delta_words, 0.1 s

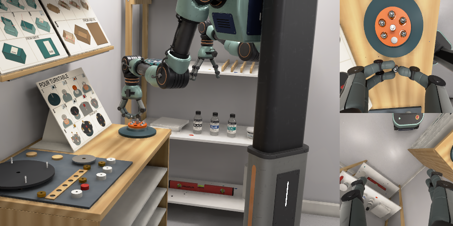R 183 369 2182, 0 100 0, -86 0 -51, 126, tips 0 -75 146, 12 74 147, -12 74 147. L -146 508 1876, 1 100 -1, 92 -1 -38, 5, tips 0 12 129, 12 -11 131, -12 -9 131. Base. Camera 595, 1 25 97, 100 -3 0

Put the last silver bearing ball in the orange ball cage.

R right 0 L right 11 up 1 away 40 ccw 4 tipleft 1 close 5t500497499i500505497m500503499 B500500500
